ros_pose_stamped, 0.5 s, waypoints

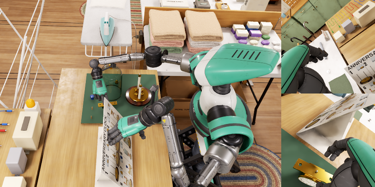R 544 -260 129, -16 -3 -99, -16 99 0, 56, tips 15 11 124, 24 82 125, 7 82 125, -10 40 66, -22 39 60. L 436 240 492, 0 0 -100, -100 0 0, 96, tips 15 12 123, 21 -106 124, 4 -106 125, -13 -107 122, -28 -104 102. Base. Camera 473 801 1336, -8 -67 -73, -100 4 7
right_pose: {position: {x: 0.5438, y: -0.2595, z: 0.1290}, orientation: {x: 0.080, y: -0.993, z: 0.006, w: 0.082}}
right_gripper: {position: 0.0561}
right_thumb: {thumb_x: 0.0152, thumb_y: 0.0111, thumb_z: 0.1239}
right_index: {index_x: 0.0240, index_y: 0.0825, index_z: 0.1250}
right_middle: {middle_x: 0.0067, middle_y: 0.0820, middle_z: 0.1251}
right_ring: {ring_x: -0.0100, ring_y: 0.0399, ring_z: 0.0658}
right_little: {little_x: -0.0216, little_y: 0.0388, little_z: 0.0596}
left_pose: {position: {x: 0.4363, y: 0.2400, z: 0.4916}, orientation: {x: -0.707, y: 0.707, z: -0.002, w: 0.000}}
left_gripper: {position: 0.0960}
left_thumb: {thumb_x: 0.0150, thumb_y: 0.0120, thumb_z: 0.1231}
left_index: {index_x: 0.0211, index_y: -0.1057, index_z: 0.1242}
left_middle: {middle_x: 0.0040, middle_y: -0.1062, middle_z: 0.1253}
left_ring: {ring_x: -0.0125, ring_y: -0.1069, ring_z: 0.1215}
left_little: {little_x: -0.0281, little_y: -0.1044, little_z: 0.1022}
base: {forward: 0.0000, left: 0.0000, turn_left: 0.000}

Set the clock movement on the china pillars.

right_pose: {position: {x: 0.5370, y: -0.2633, z: 0.0822}, orientation: {x: 0.080, y: -0.993, z: 0.006, w: 0.082}}
right_gripper: {position: 0.0546}
right_thumb: {thumb_x: 0.0152, thumb_y: 0.0141, thumb_z: 0.1239}
right_index: {index_x: 0.0240, index_y: 0.0801, index_z: 0.1250}
right_middle: {middle_x: 0.0067, middle_y: 0.0795, middle_z: 0.1251}
right_ring: {ring_x: -0.0101, ring_y: 0.0400, ring_z: 0.0650}
right_little: {little_x: -0.0214, little_y: 0.0388, little_z: 0.0596}
left_pose: {position: {x: 0.4361, y: 0.2398, z: 0.4919}, orientation: {x: -0.707, y: 0.707, z: 0.000, w: 0.000}}
base: {forward: 0.0000, left: -0.0002, turn_left: 0.000}
